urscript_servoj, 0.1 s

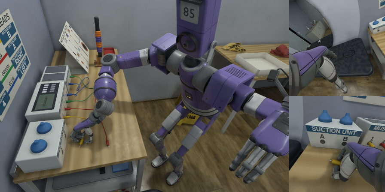R joints 104 43 -94 99 -152 67 -55, 625 -153 776, 29 33 -90, 75 -66 0, 13, tips 18 27 106, 17 67 108, 7 44 74, -10 40 66. L joints 35 94 50 113 99 -103 26, 372 390 1165, 0 0 -100, -100 0 0, 96, tips 15 12 123, 21 -106 124, 4 -106 125, -13 -107 122. Torso joints 340. Base. Camera 728 386 1517, -52 -57 -64, -78 62 8
servoj([1.8110, 0.7440, -1.6425, 1.7351, -2.6597, 1.1613, -0.9562]) # right
rq_move(219) # right
set_thumb([0.018, 0.027, 0.106]) # right
set_index([0.017, 0.067, 0.108]) # right
set_middle([0.007, 0.044, 0.074]) # right
set_ring([-0.010, 0.040, 0.066]) # right
servoj([0.6117, 1.6335, 0.8659, 1.9700, 1.7244, -1.7936, 0.4586]) # left
rq_move(0) # left
set_thumb([0.015, 0.012, 0.123]) # left
set_index([0.021, -0.106, 0.124]) # left
set_middle([0.004, -0.106, 0.125]) # left
set_ring([-0.013, -0.107, 0.122]) # left
set_torso([0.340])
set_base([0.000, 0.000, 0.0000])

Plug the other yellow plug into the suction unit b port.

servoj([1.8074, 0.7404, -1.6449, 1.7284, -2.6616, 1.1582, -0.9553]) # right
rq_move(231) # right
set_thumb([0.018, 0.031, 0.107]) # right
set_index([0.017, 0.063, 0.108]) # right
set_ring([-0.010, 0.041, 0.065]) # right
servoj([0.6102, 1.6355, 0.8648, 1.9683, 1.7245, -1.7911, 0.4581]) # left
